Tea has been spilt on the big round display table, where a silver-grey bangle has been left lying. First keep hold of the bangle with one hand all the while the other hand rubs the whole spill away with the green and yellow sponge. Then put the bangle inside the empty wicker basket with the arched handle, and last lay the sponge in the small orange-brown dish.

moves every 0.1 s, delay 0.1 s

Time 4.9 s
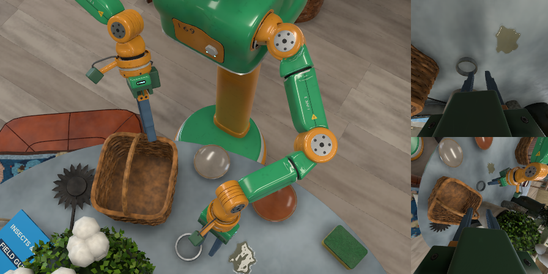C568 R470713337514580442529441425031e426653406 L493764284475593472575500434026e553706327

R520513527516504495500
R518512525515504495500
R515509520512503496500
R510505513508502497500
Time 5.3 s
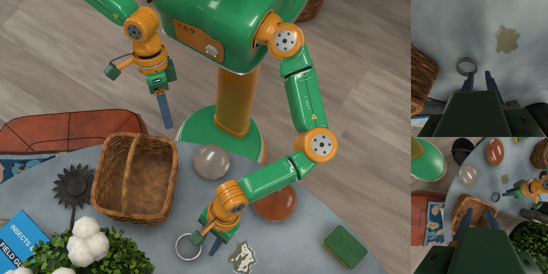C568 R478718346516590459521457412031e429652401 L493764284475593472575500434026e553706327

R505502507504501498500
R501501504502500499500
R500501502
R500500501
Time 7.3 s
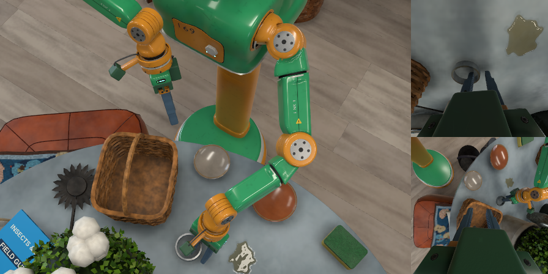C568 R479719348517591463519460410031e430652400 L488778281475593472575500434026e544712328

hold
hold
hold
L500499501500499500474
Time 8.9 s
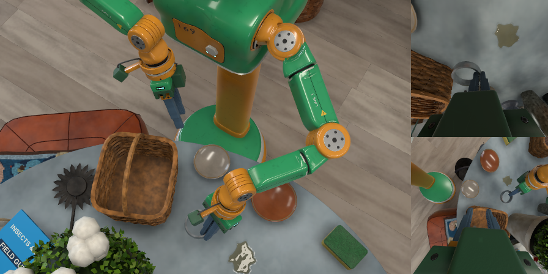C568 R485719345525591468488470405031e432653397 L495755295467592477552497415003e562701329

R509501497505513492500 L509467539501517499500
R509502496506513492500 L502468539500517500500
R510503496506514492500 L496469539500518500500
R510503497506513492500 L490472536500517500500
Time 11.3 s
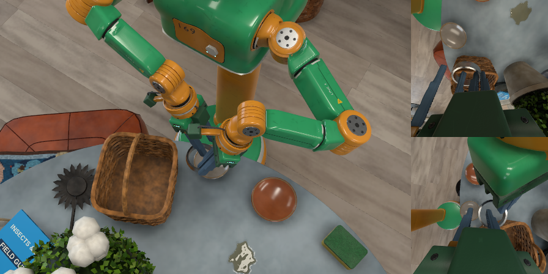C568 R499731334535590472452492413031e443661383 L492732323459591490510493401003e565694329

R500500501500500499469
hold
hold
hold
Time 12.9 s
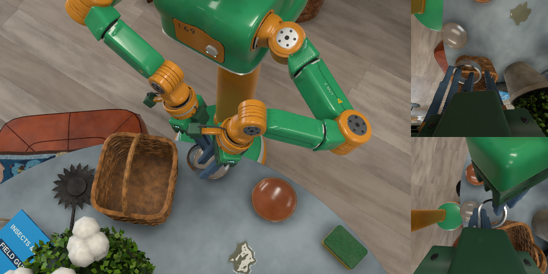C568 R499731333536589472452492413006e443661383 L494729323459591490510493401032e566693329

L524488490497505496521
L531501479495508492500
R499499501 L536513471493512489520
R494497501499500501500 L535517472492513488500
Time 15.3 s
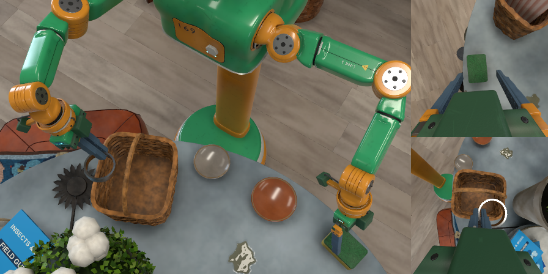C568 R439724327534593486485491402005e429675385 L577759287515594468426489434080e587681350

hold
hold
hold
R500500503
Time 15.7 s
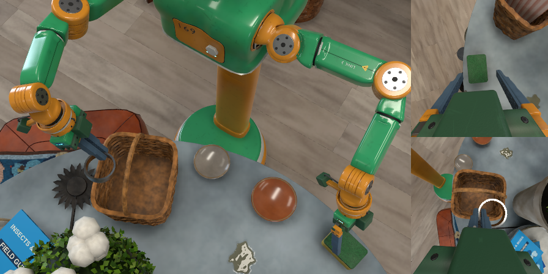C568 R439724327534593486485491402005e429675385 L578759287515594468426489433080e587682350

R500500503
R500500503
hold
hold
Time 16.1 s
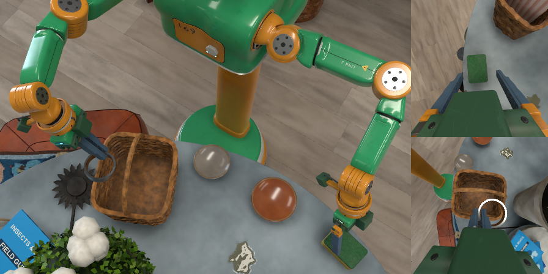C568 R439724327534593486485491402005e429675386 L578759287515594468426489433080e587682350

L501506501
L502513500
L503522499
L504528498499500500500
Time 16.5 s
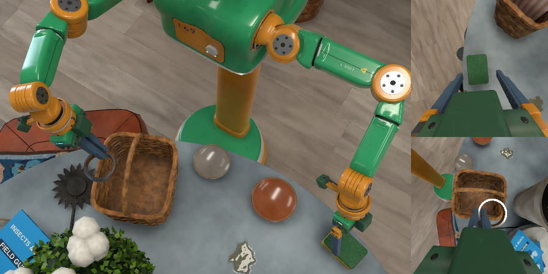C568 R439724327534593486485491402005e429675386 L578765287515594469426489433080e586684348

L504528498
L503524498
L502518499
L501513500
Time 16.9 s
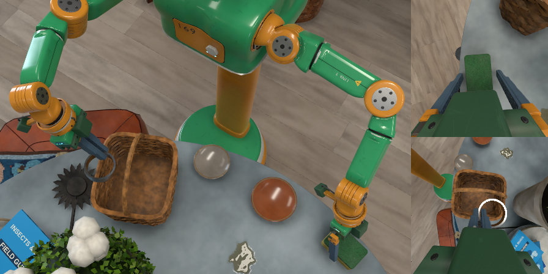C568 R439724327534593486485491402005e429675386 L579776285515594468426489433080e583689344

L501507500
hold
hold
hold
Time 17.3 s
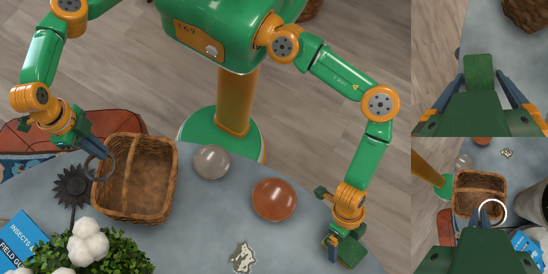C568 R439724327534593486485491402005e429675386 L580778285515594468426489433080e583690344

hold
L499499501500500500466
hold
hold
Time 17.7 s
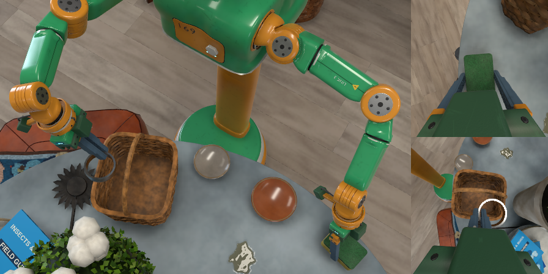C568 R439724327534593486485491402005e429675386 L580778285515594468426489433048e583690344

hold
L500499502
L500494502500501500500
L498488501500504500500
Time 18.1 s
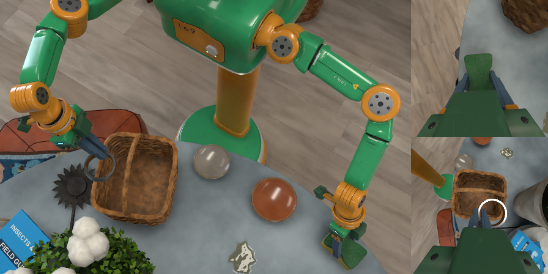C568 R439724327534593486485491402005e429675386 L580777285515594468426489434047e583689344

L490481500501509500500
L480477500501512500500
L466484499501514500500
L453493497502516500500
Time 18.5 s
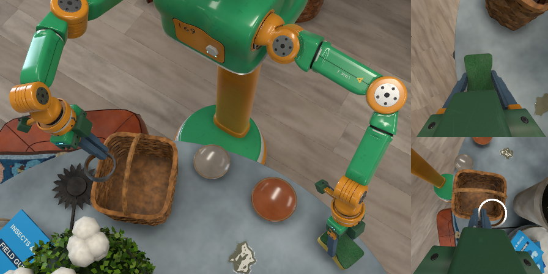C568 R439724328534593486485491402005e429675386 L571769285510594467416490447056e584687346

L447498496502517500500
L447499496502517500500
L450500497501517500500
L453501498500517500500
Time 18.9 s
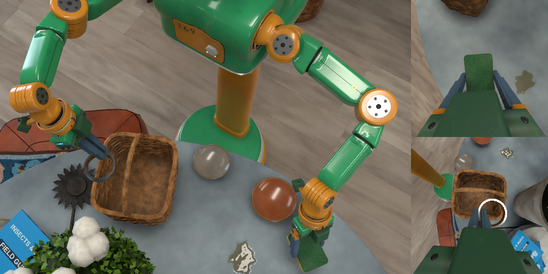C568 R439724327534593486485491402005e429675386 L549768283503595468405492469063e579693340

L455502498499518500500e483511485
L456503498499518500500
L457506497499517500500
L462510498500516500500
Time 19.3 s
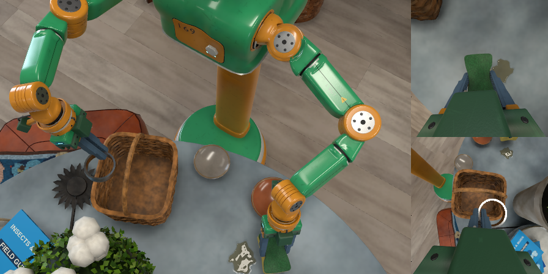C568 R439724327534593486485491402005e429675386 L530770281495594467400493495047e571698334

L476515500500511500500
L489518501
L497516501499501501500
L500511501
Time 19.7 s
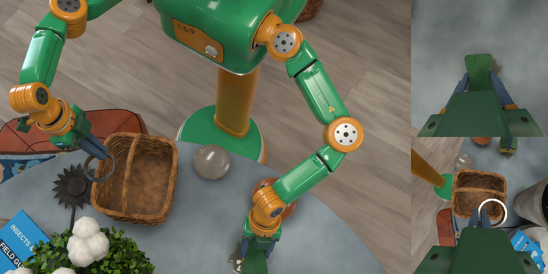C568 R439724327534593486485491402005e429674386 L523776281492594467400493505047e566703331

L501506502
R500500502
hold
hold
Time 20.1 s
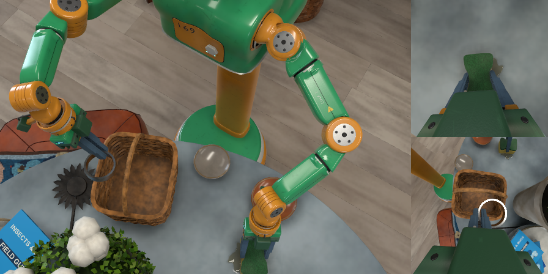C568 R439724328534593486485491402005e429675385 L523778281491594467400492506047e566703332

L491502508501500499500
L481502514
L471502511
L467502503
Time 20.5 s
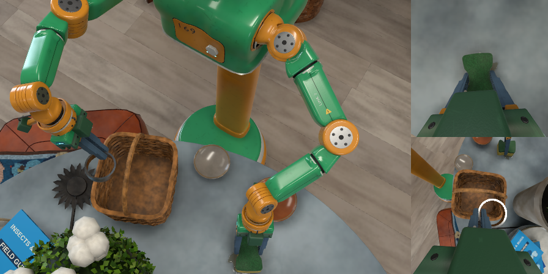C568 R439724327534593486485491402005e429675385 L516778284492594467400493505047e562705330

L473502492501501500500
L485502484
L502501482
L517501484
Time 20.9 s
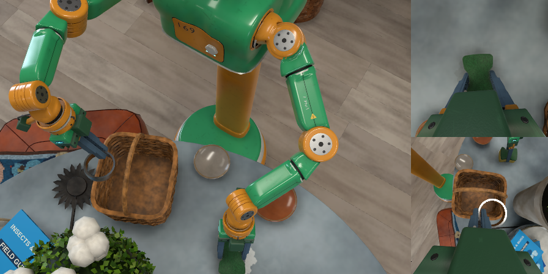C568 R438724328534593486484491402005e429675385 L510778279492594468400494507047e554707328

L529501491
L534501500
L529501510
L517501518
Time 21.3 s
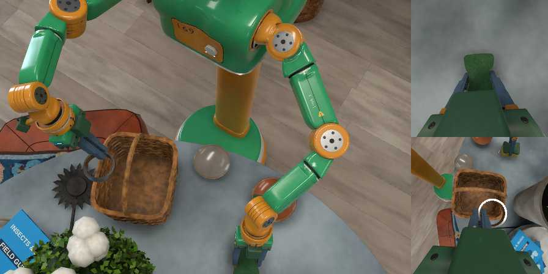C568 R439724327534593486485491402005e429675386 L521778278491594467400493507047e563704330

L500501520
L484501519
L473502512
L468502502
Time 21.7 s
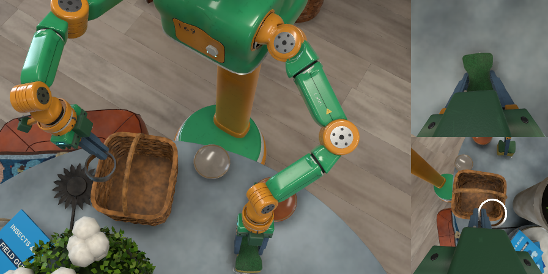C568 R439724327534593486485491402005e429675386 L517778284492594467400494506047e563705330

L473501492
L484501485
L501501482
L516501483
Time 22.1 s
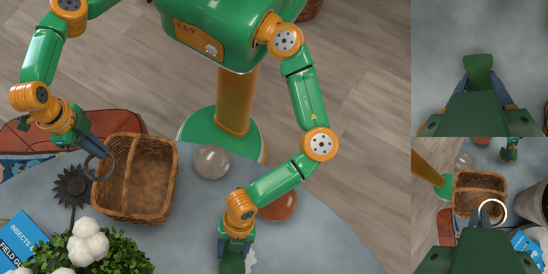C568 R438724328534593486484491402005e429675386 L510778279492594468400494506047e554707328

L528501490
L534501500
L529501510
L520500517
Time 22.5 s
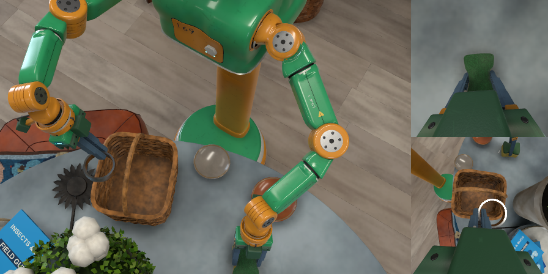C568 R438724327534593486485491402005e429675386 L520778277491594468400493507047e560705329

L511497516500497499500
L505493511500494499500
L502486511500490500500
L501480515500487500500
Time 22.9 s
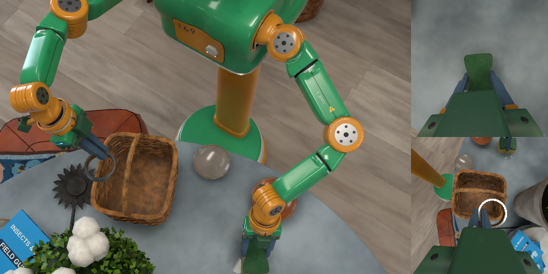C568 R439724327534593486485491402005e429675386 L524775283494594466400493498047e568702332

L501479519500485500500
L502480522500484500500
L503483525500483500500
L503486528500483501500
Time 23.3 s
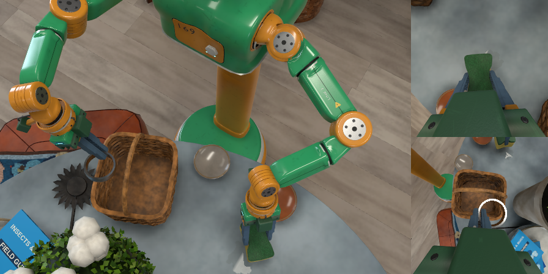C568 R439724327534593486485491402005e429675386 L525766292501594466403492475047e570699333

L504489530500484501500
L504492529500486500500
L502495523500489499500
L501497515501492500500
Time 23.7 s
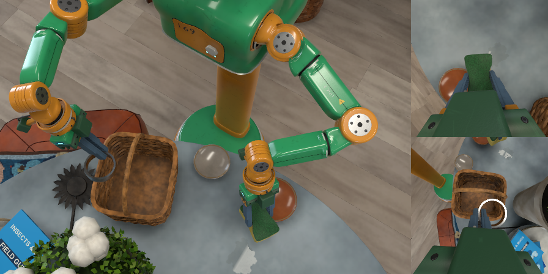C568 R439724327534593486485491402005e429675386 L526762303507594466411491456047e572698334

L501499508501496500500
hold
hold
hold
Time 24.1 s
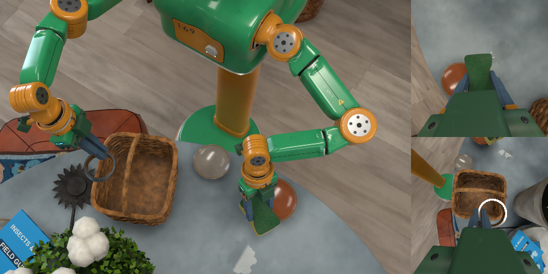C568 R439724327534593486485491402005e429675386 L527762305509594467412491453047e572698334

R500505502
R500513502
R501523501499499500500
R503531499
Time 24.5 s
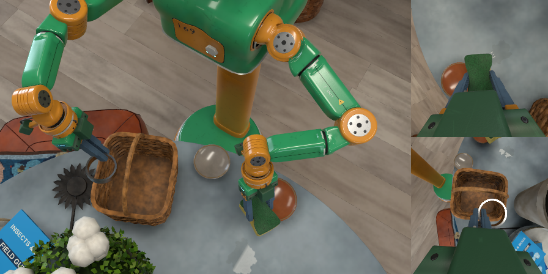C568 R439728327534593486485491402005e428676386 L527762305509594467412491453047e572698334

R508533497e502513495
R513533496
R513532496
R510532497
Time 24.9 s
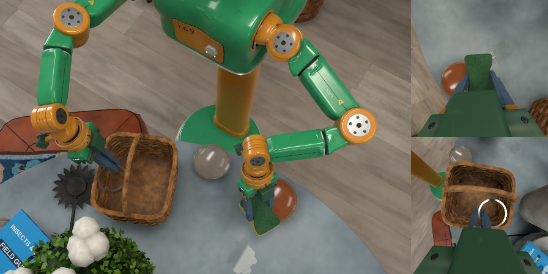C568 R443743325534593486486491401005e428682384 L527762305509594467412492453047e572699334

R507533498
R505534499
R505533500
R505532500499500500500
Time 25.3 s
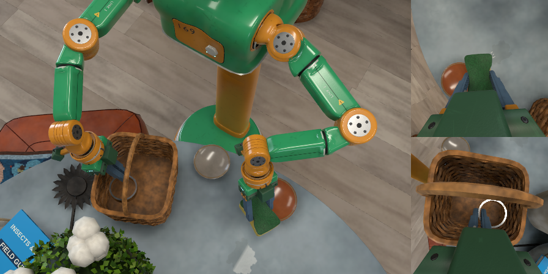C568 R446758324534593486486491401005e431691382 L527762305509594467412492453047e572699334

R507528501
R508524502
R508519502
R509516502
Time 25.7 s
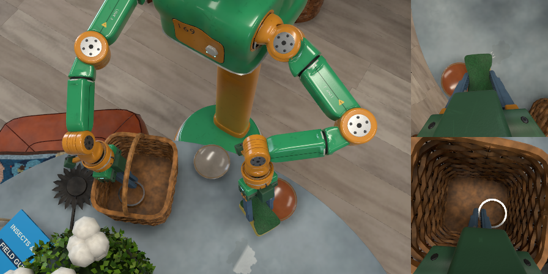C568 R449771323534593486486491401005e436700380 L527762305509594467412492453047e572699334

R508513502
R506509502
R503504502
R501501502
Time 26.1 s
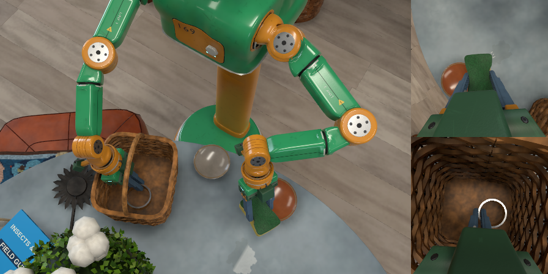C568 R452775323534593486486490401005e439703380 L527762305509594467412492453047e572699334

hold
hold
R500499502500500500513
hold
